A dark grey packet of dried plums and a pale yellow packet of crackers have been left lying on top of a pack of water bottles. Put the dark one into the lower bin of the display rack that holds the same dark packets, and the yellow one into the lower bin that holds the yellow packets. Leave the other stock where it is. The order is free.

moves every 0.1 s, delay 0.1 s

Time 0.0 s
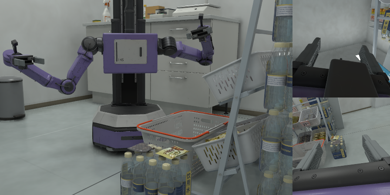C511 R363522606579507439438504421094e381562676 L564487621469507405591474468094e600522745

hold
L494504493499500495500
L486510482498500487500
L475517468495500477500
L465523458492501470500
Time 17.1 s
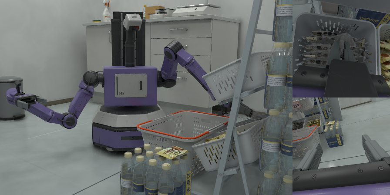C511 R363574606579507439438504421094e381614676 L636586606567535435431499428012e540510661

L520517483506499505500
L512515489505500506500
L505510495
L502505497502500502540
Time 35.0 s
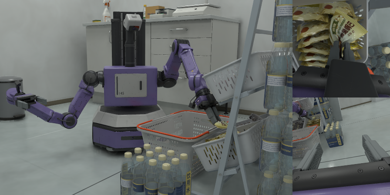C511 R363574606579507439438504421094e381614676 L581587564536574443415500447013e547504667

L539512490486489488500
L534514484488492490500
L528516480492495493500
L521515481495497496500
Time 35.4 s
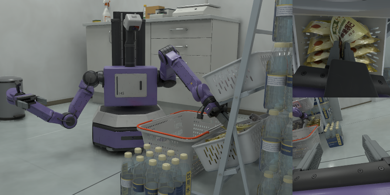C511 R363574606579507439438504421094e381614676 L596591562553558438424500435013e528516657

L516513485
L509509491
L505505496500500500540
L501501499500500500540
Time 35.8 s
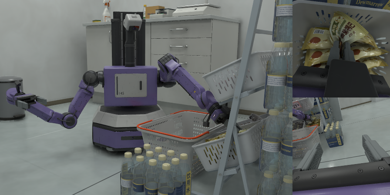C511 R363574606579507439438504421094e381614676 L603596556557554438426500433013e530526651

L500501500500500500540
L499500500500500500516
hold
L500500500
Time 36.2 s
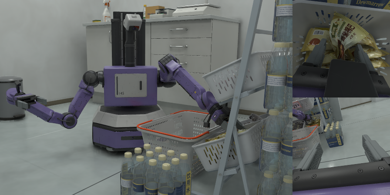C511 R363574606579507439438504421094e381614676 L603596556557554438426500433070e530527651

hold
hold
hold
hold
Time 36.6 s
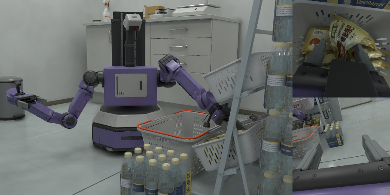C511 R363574606579507439438504421094e381614676 L603596556557554438426500433070e530527651

hold
hold
hold
hold
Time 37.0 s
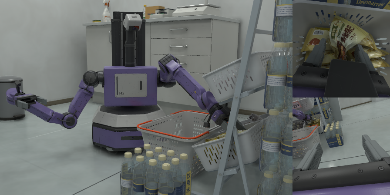C511 R363574606579507439438504421094e381614676 L603596556557554438426500433070e530527651

hold
hold
hold
hold
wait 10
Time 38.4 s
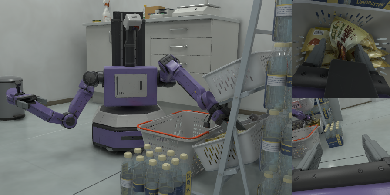C511 R363574606579507439438504421094e381614676 L603596556557554438426500433070e530527651

hold
hold
hold
hold
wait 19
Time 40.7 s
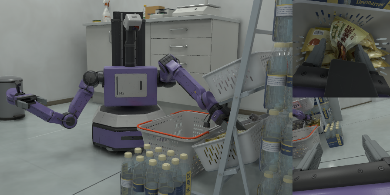C511 R363574606579507439438504421094e381614676 L603596556557554438426500433070e530527651

hold
hold
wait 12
L491493508501501500508
L482486517502501500524
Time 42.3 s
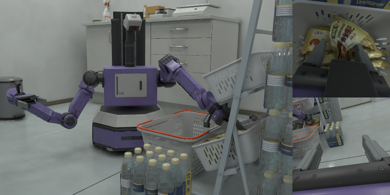C511 R363574606579507439438504421094e381614676 L603596556557554438426500433070e530527651

L471479526503502502500
L466478532504502504500
L462477537506503505500
L460478539507504505500
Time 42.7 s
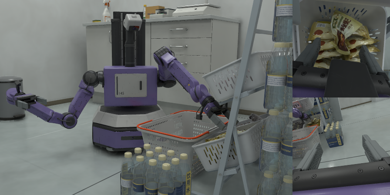C511 R363574606579507439438504421094e381614676 L593589565554557438425500434094e523516657

L461479540507505505500
L464481540507506506500
L469483538506505505500
L475486534505505504500e515469540
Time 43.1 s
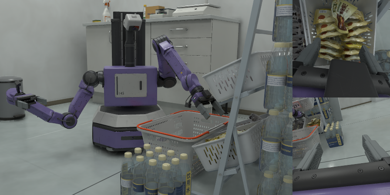C511 R363574606579507439438504421094e381614676 L580581579546565440421500439094e521500672

L481489529504504503500e512477533
L487491523503503502500e510483527
L492495514
hold
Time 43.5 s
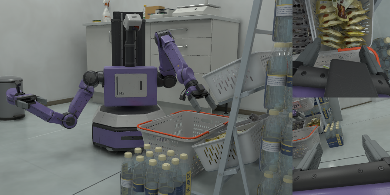C511 R363574606579507439438504421094e381614676 L573577589542569441418500443094e524491684

hold
hold
hold
hold
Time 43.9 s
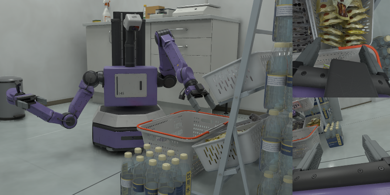C511 R363574606579507439438504421094e381614676 L573577590541569441418500443094e525490686

hold
L516501504498503499500
L532502508497506498500
L549504515495508498500
